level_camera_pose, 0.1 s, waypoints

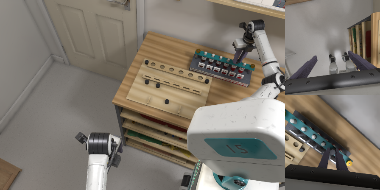R 547 1058 860, 0 100 0, 99 0 15, 22. L -116 866 208, 0 100 0, 38 0 93, 128. Base. Camera 1172, 0 86 51, 100 0 0
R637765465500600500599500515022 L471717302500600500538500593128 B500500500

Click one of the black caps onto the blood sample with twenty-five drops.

R637763465500600500599500514000 L471716302500600500538500593128
